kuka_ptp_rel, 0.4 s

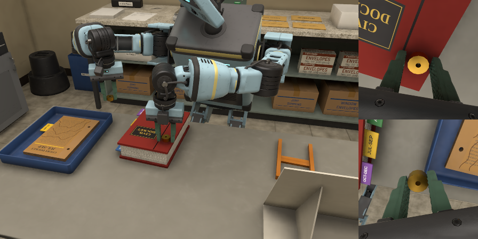R joints 133 55 -79 108 102 -107 -158, 477 -284 140, 0 0 -100, 55 -84 0, 25. L joints 131 2 -88 67 97 -94 77, 567 -31 80, 0 -1 -100, -21 98 -1, 34. Torso joints 319. Base. Camera 1272 280 632, -79 -30 -53, -35 94 -1

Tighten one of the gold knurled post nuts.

R: PTP_REL {A1 0.23, A2 -0.03, A3 0.12, A4 -0.04, A5 0.15, A6 -0.19, A7 0.05}
R: GRIP(0.0)
L: PTP_REL {A1 0.19, A2 -0.04, A3 0.17, A4 0.03, A5 -0.09, A6 -0.21, A7 12.48}
L: GRIP(3.1)
SET_torso({t1 -1.7})
